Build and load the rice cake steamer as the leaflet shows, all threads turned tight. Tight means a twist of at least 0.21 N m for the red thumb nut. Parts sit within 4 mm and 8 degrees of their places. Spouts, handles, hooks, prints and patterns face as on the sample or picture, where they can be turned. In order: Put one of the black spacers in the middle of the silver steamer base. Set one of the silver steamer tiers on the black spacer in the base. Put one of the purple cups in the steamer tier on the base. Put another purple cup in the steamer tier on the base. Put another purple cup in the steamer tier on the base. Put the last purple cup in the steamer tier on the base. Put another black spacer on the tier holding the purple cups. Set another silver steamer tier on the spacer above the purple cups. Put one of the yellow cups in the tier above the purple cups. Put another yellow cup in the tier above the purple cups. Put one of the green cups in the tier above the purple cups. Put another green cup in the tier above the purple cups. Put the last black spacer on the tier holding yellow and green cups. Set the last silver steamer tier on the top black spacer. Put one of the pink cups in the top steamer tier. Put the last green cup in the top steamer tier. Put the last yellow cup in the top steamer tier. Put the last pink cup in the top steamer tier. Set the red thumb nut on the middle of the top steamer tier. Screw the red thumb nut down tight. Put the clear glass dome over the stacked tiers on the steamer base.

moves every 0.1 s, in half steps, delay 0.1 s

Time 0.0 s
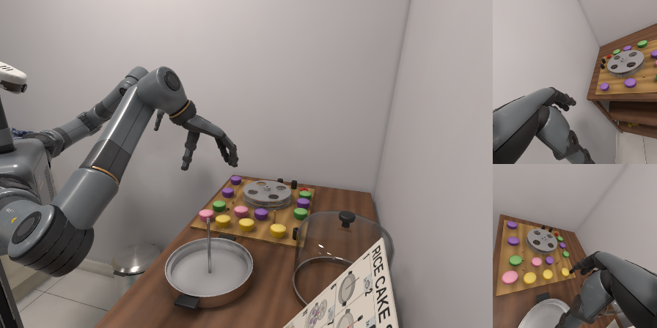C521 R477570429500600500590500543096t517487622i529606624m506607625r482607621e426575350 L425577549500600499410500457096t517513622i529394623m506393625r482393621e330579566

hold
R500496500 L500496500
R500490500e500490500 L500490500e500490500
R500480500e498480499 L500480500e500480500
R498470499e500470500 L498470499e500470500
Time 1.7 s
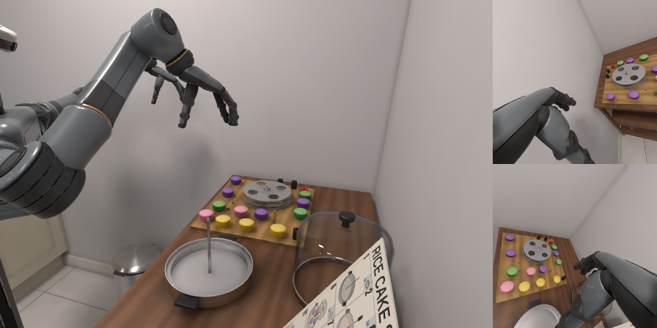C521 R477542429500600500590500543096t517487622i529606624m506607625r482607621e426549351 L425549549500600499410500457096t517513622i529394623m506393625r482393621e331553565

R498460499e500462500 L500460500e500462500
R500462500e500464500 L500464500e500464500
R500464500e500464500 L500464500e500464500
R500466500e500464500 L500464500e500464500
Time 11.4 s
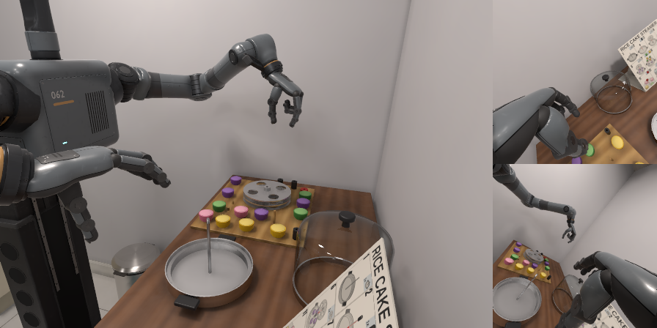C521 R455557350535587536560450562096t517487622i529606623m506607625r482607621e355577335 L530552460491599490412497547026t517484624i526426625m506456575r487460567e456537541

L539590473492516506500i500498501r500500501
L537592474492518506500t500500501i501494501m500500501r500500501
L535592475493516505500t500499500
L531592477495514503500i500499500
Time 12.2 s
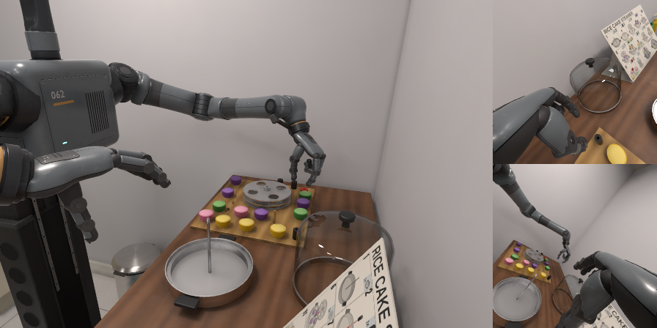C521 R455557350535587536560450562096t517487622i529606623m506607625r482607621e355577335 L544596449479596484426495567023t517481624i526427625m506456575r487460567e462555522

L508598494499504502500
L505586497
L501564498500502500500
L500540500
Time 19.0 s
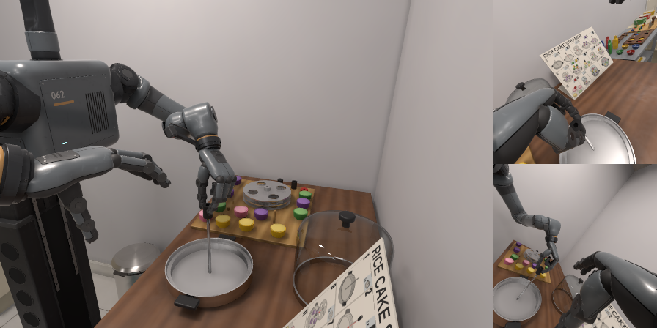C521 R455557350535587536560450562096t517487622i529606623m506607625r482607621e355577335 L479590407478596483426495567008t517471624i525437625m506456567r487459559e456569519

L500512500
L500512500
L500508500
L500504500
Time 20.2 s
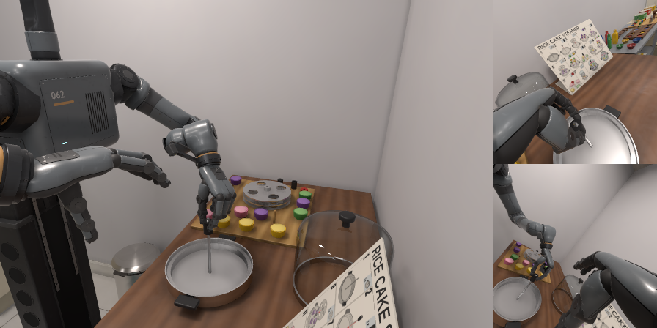C521 R455557350535587536560450562096t517487622i529606623m506607625r482607621e355577335 L479603407478596483426495567008t517471624i525437625m506456567r487459559e453573519

L502590501t500495499m500500501
L499586502500500500500t500496499
L499582502t500495499i499505499
L499568502t501494498i500506498m500500499
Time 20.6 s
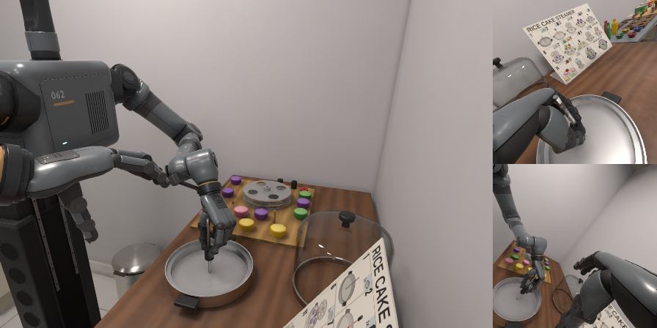C521 R455557350535587536560450562096t517487622i529606623m506607625r482607621e355577335 L479623407478596484426494567008t516471624i525437625m506456567r487459559e447579519

L499548502t501493498i499508498m500499498r500499499
L502526501t501492498i499509497r500499498
Lt501493499i499508498m500499498r500499498
L499502502t501497500i500504499m500500499
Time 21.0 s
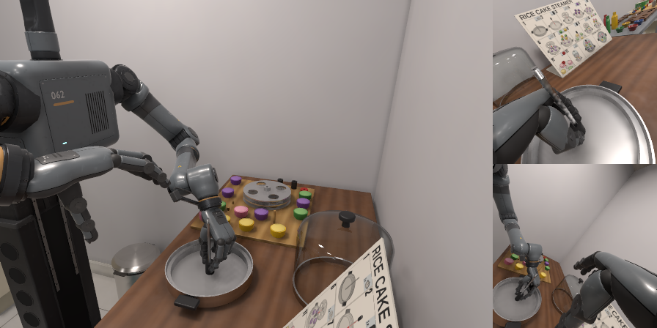C521 R455557350535587536560450562096t517487622i529606623m506607625r482607621e355577335 L479632406478596483426495567007t516470623i525437625m506455565r486457558e444582518

Lm500501501r500501501
Lr500501502
Lt501498499i500502499m500500501r500500501
Lt499500500i500501500m500499499r500499499
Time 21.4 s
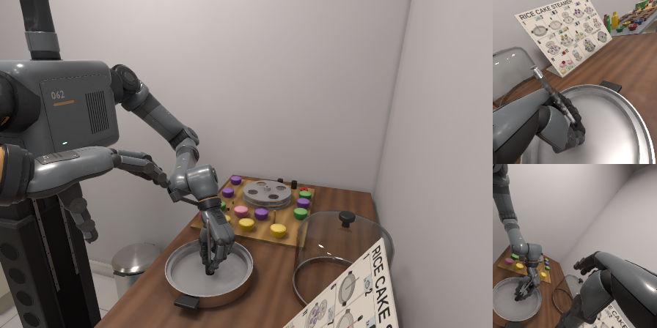C521 R455557350535587536560450562096t517487622i529606623m506607625r482607621e355577335 L479632407478596483426495567008t516470624i525437625m506456566r487458559e444582518

L500502500t500501500i500499500
Lt500502500i500499500
Lt500502500i500498500
L499498502t500503500i500497500
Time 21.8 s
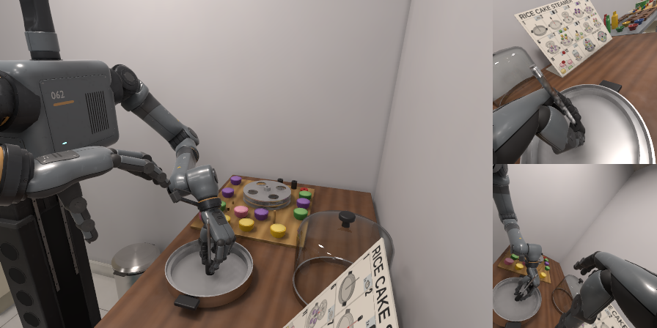C521 R455557350535587536560450562096t517487622i529606623m506607625r482607621e355577335 L479632407478596483426495567011t516472624i525435625m506455565r486457558e443582518

L502486504t500508500i501492500m500501504r500501503
L509464508m500501506r500501505
L517440517t501505500m500501507r500501505
L525422530500502500500m500500505r500501505
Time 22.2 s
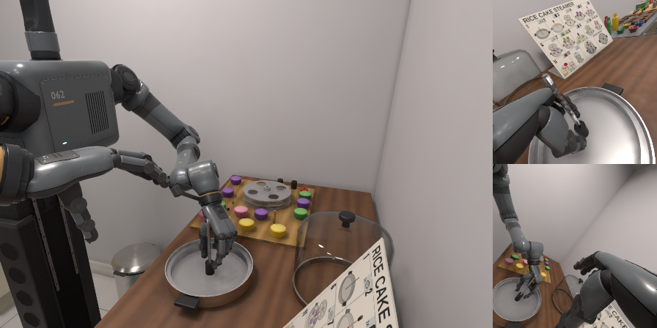C521 R455557350535586536560450562096t517487622i529606623m506607625r482607621e355577335 L480625409478596483426495567022t516480624i526427625m506456571r487458562e445580521

L534420546502504501500m500500504r500501504
L541430563502506501500r500501503
L542446577500508500500e508442560
L543466588500510500500
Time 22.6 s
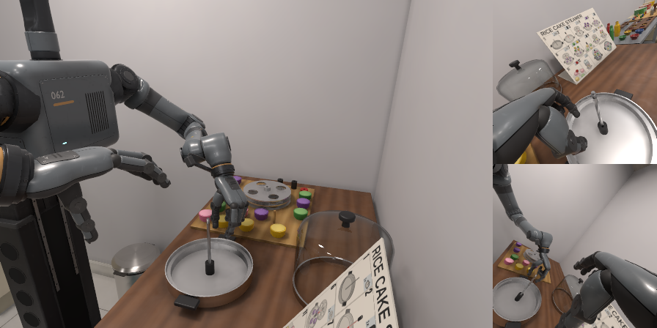C521 R455557350535586536560450562096t517487622i529606623m506607625r482607621e355577335 L488611419478596484428495569022t517480624i526427625m506456575r487460566e448572528

L546482593500510500500
L544496595499510502500
L545504598500510503500
L545506598502510501500
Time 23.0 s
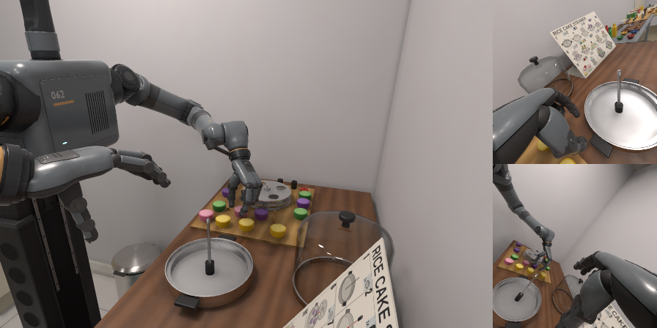C521 R455557350535586536560450562096t517487622i529606623m506607625r482607621e355577335 L499608443476596486434495575022t517480624i526427625m506456575r487460566e445558544

L543506596500512500500
L543506596500512500500
L543506596502510501500
L543506596502510501500
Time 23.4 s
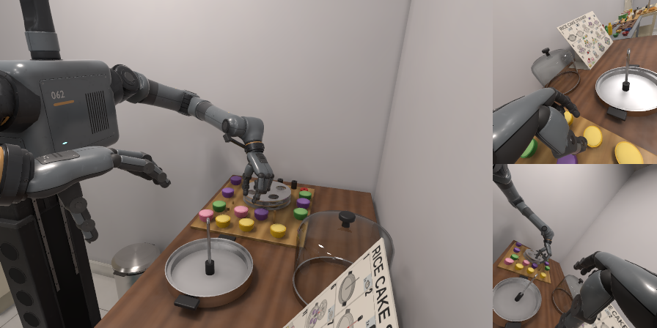C521 R455557350535586536560450562096t517487622i529606623m506607625r482607621e355577335 L509609464475596488441495580022t517480624i526427625m506456575r487460566e442551550

L543506596500512500500
L545506598500512500500
L543506596502510501500
L543504596502510501500
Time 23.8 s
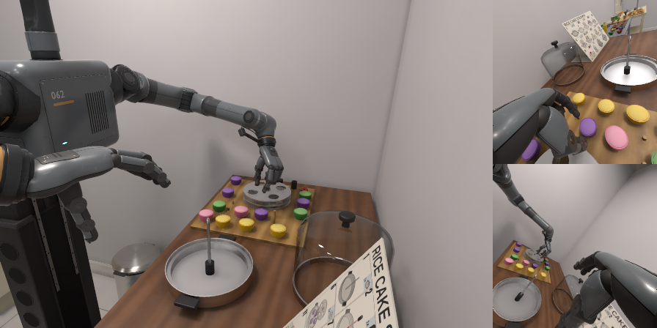C521 R455557350535586536560450562096t517487622i529606623m506607625r482607621e355577335 L518611485474596490447495585022t517480624i526427625m506456575r487460566e441550551

L543504596500512500500
L542506595500512500500
L535506581500510500500
L527504561503506500500
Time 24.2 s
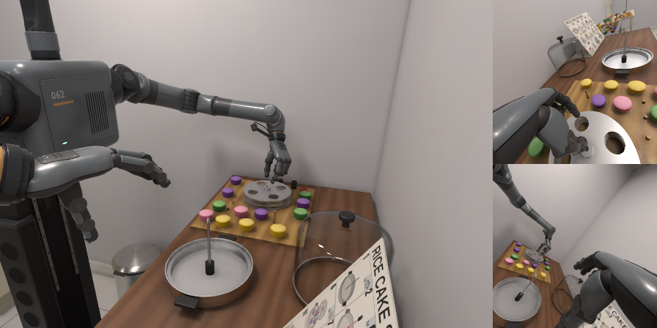C521 R455557350535587536560450562096t517487622i529606623m506607625r482607621e355577335 L527612505473596491455496589022t517480624i526427625m506456575r487460566e446551547

L517502539503504500500
L508500518
hold
hold
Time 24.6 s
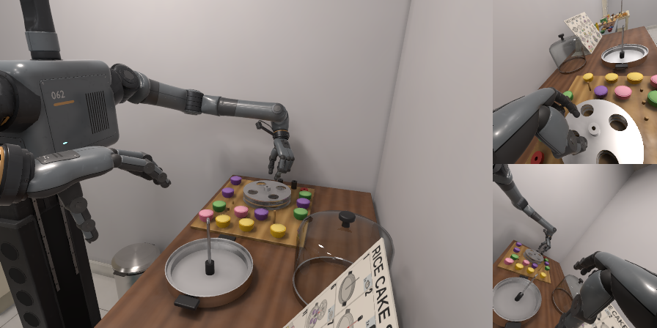C521 R455557350535587536560450562096t517487622i529606623m506607625r482607621e355577335 L530612511473596492456495590022t517480624i526427625m506456575r487460566e448551545

hold
hold
L485510492e489496512
L472524483
L471536485
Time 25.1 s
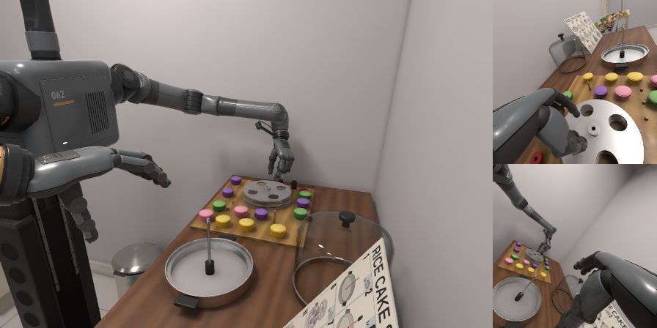C521 R455557350535587536560450562096t517487622i529606623m506607625r482607621e355577335 L528614509473596493456494590022t517480624i526427625m506456575r487460566e446551547

L478542489
L488538492
L495528496
L500516500
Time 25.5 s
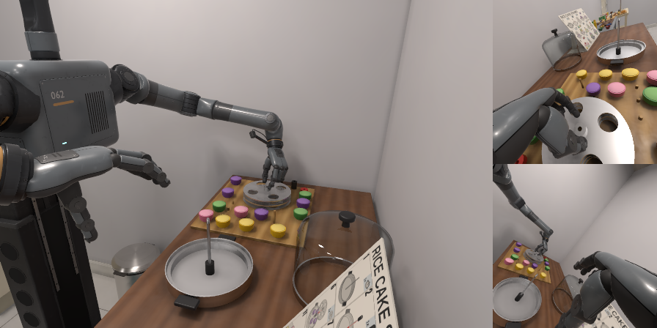C521 R455557350535587536560450562096t517487622i529606623m506607625r482607621e355577335 L524622507473596493456494590022t517480624i526427625m506456575r487460566e444554547

hold
hold
hold
hold
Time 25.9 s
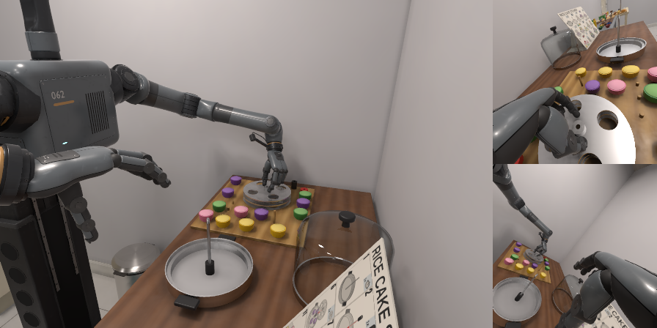C521 R455557350535587536560450562096t517487622i529606623m506607625r482607621e355577335 L524623507473596493456495590022t517480624i526427625m506456575r487460566e444554547

L500500500t500497500i500503500
Lt500495500i500506500
Lt500495500
Lt500496500i500506500
Lt500496500i500506500
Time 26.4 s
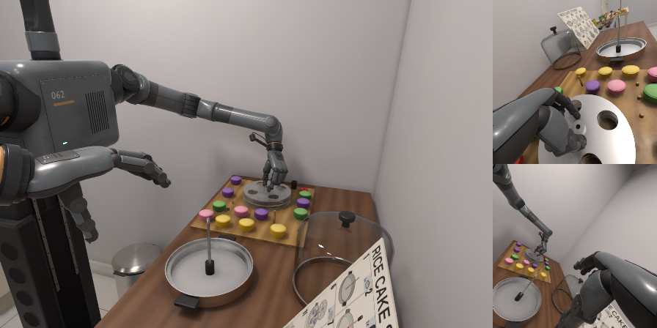C521 R455557350535587536560450562096t517487622i529606623m506607625r482607621e355577335 L524623507473596493456495590016t517476624i525432625m506456575r487460566e444554547

Lt500496500i500506500
Lt500501500i500502500
Lt500493498i499508497m500500499r500500499
Lt501485496i499514495m500500497r500500497
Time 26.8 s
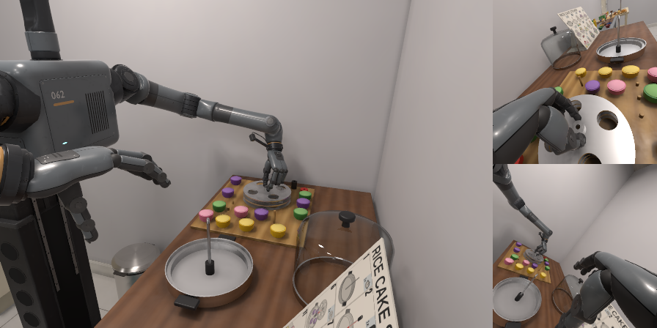C521 R455557350535587536560450562096t517487622i529606623m506607625r482607621e355577335 L524623507473596493456495590012t517475624i525436625m506456575r487460566e444554547

Lt502480494i498518493
L500496500m500500497r500500497
L498476499t504481495i499519493m500500497r500500497
L497450495m500500497r500500497
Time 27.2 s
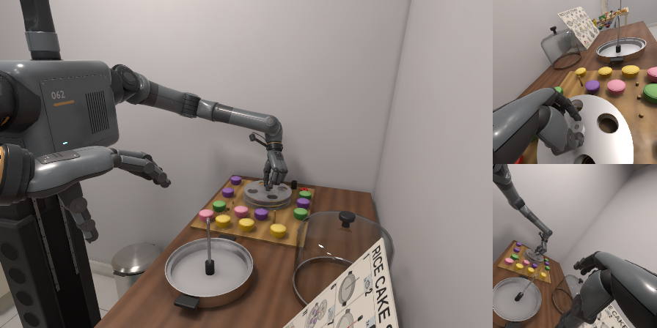C521 R455557350535587536560450562096t517487622i529606623m506607625r482607621e355577335 L524621507473596492456495590000t517462621i524448621m506456570r487460562e444553548

L489428479500498500500t501493498i499506498m500500497r500500497
L482418460500496500500t501493498i499507498m500500497r500500497
L474430442500496500500t500505503i501494504m500500506r500500506e485462524
L480462456500496500500t500503503i500495504
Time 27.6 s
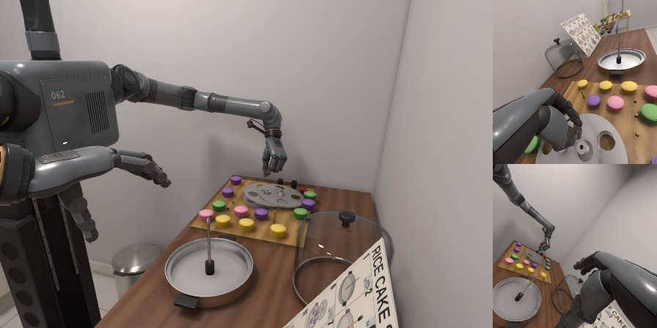C521 R455557350535587536560450562096t517487622i529606623m506607625r482607621e355577335 L521607501473596492454494589000t517461621i524450622m506456567r487460559e441548552

L493490483t500501502i500498502r500500506
Lt500497501i500503501
L502502501500500500500t500499500i500502500m500500501
L505502504500496500500t500507500i501491500
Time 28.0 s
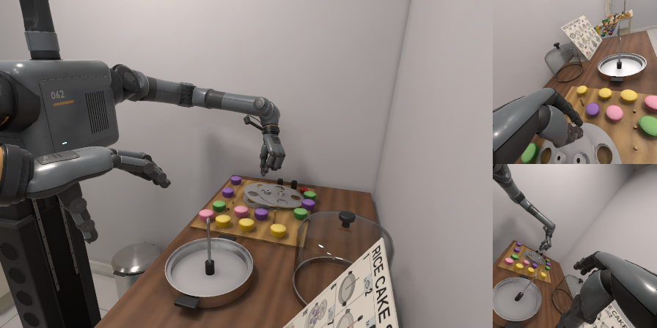C521 R455557350535587536560450562096t517487622i529606623m506607625r482607621e355577335 L519604497473596492453494588000t517462624i524447626m506456574r487460566e440545554

L509506511500488500500t500513500i501486500
L517512517500480500500t500517500i502480500
L526518525500472500500i501487499
L529522528500468500500
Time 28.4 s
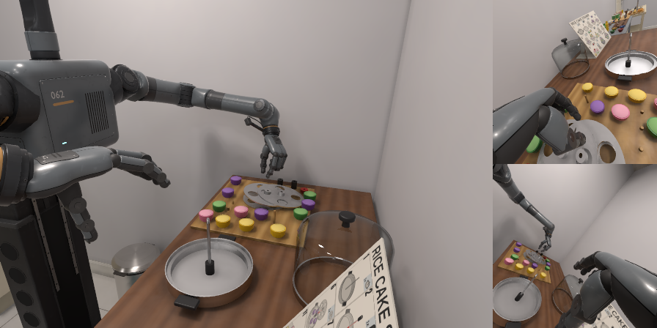C521 R455557350535586536560450562096t517487622i529606623m506607625r482607621e355577335 L522606500474596489444494582016t517476624i526431626m506456575r487460567e439545554

L529522528498468499500
L530520529498466499500i500499500
L530520526500466500500
L530522526501466498500
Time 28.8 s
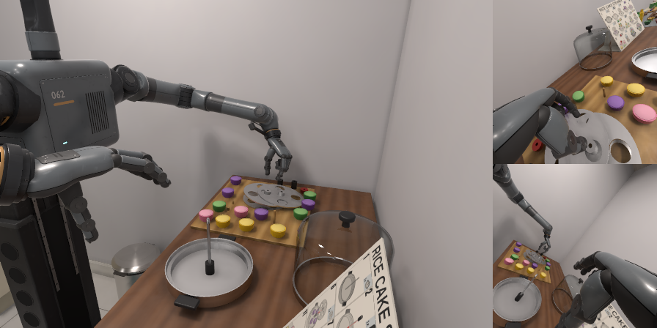C521 R455557350535587536560450562096t517487622i529606623m506607625r482607621e355577335 L530612506478596482423494563022t517480624i526427625m506456575r487460567e438547554

L532522528500466497500
L529520528498468499500
L527520527500468500500
L523516523501474498500
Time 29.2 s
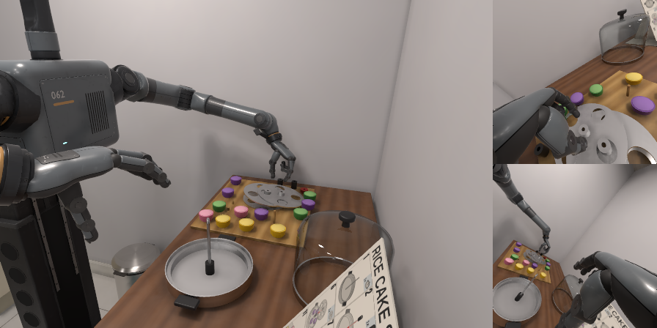C521 R455557350535587536560450562096t517487622i529606623m506607625r482607621e355577335 L537616512483596477409494542022t517481624i526427625m506456575r487460567e438548554

L517510515500482497500
L509506508501490498500
L503502503500496500500
L502500501500498500500
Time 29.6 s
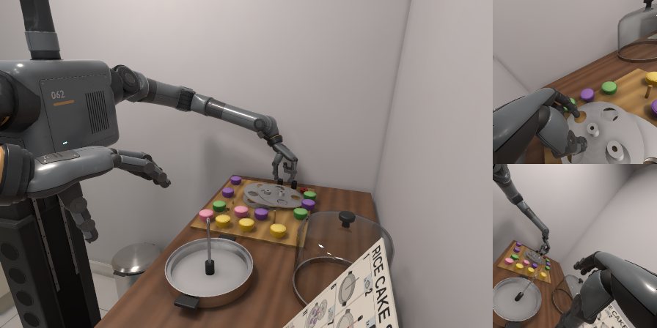C521 R455557350535587536560450562096t517487622i529606623m506607625r482607621e355577335 L539618514486596475406495533022t517481624i526427625m506456575r487460567e438549554

hold
hold
L499510486501500508500
L497524473501500520500
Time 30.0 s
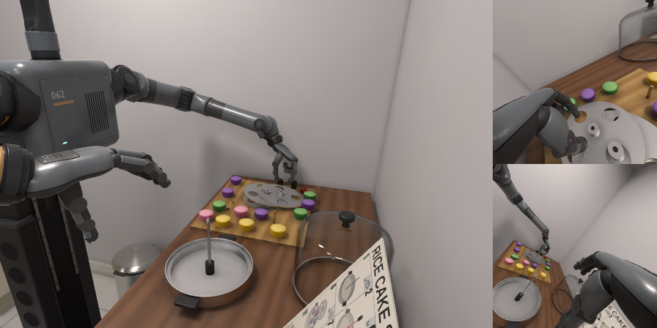C521 R455557350535587536560450563096t517487622i529606623m506607625r482607621e355577335 L539619513484596475406492533022t517481624i526427625m506456575r487460567e439549553

L495538472501500523500
L497546476503500518500e528516471
L496540486502500510500
L498526496500500503500
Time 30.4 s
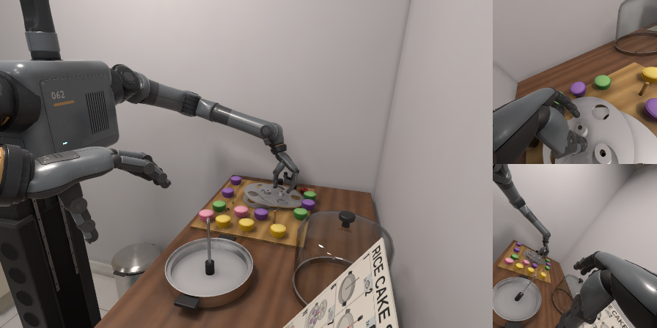C521 R455557350535587536560450562096t517487622i529606623m506607625r482607621e355577335 L538627508471593477408480533022t517481624i526427625m506456575r487460567e444553548

L499514502
hold
L500500500
hold
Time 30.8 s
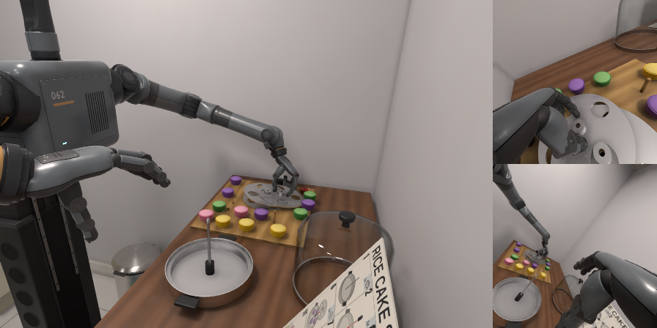C521 R455557350535587536560450562096t517487622i529606623m506607625r482607621e355577335 L538629508471593477408479533022t517481624i526427625m506456575r487460567e445554546

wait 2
Lt500497500i500502500
Lt500495500i500504500
Lt500495500i500505500
Lt500495500i500504500
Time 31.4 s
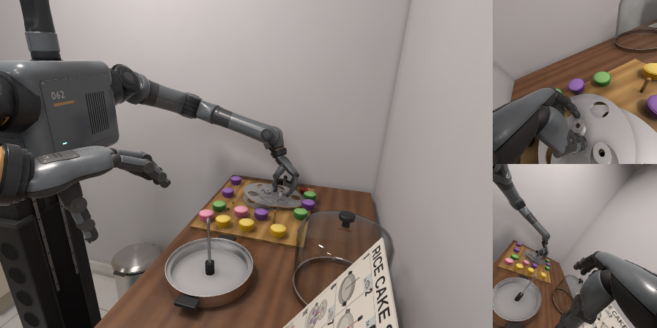C521 R455557350535587536560450562096t517487622i529606623m506607625r482607621e355577335 L538629508471593477408480533019t517478624i526429625m506456575r487460567e445554546

Lt500496500i500505500
Lt500496500i500505500
Lt500496500i500505500
Lt500499500i500499500
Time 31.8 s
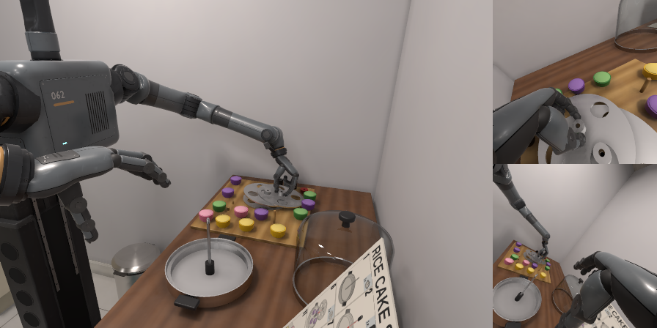C521 R455557350535587536560450562096t517487622i529606623m506607625r482607621e355577335 L538629508471593477408480533011t517473624i525435625m506456575r487460567e445554546

Lt501494498i500507498m500500499r500500499
Lt501487496i499514495m500500497r500500497
Lt502482494i499520493
L497500500m500500497r500500497
L496498499t503482495m500500497r500500497
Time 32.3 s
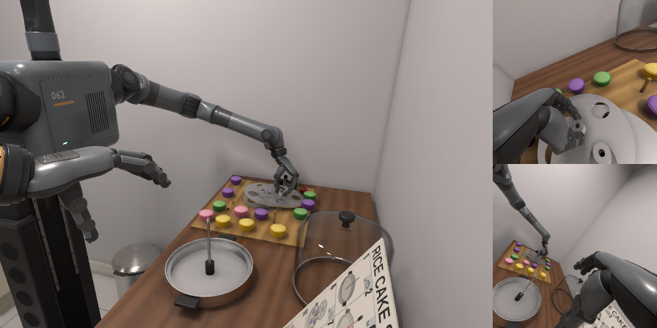C521 R455557350535587536560450562096t517487622i529606623m506607625r482607621e355577335 L538629508471593477408480533007t516470623i525436625m506456572r487460563e445554546

L494496500t503483495m500500497r500500497
L493494502m500500497r500500497
L496490502
L496484502t504483495m500500497r500499497
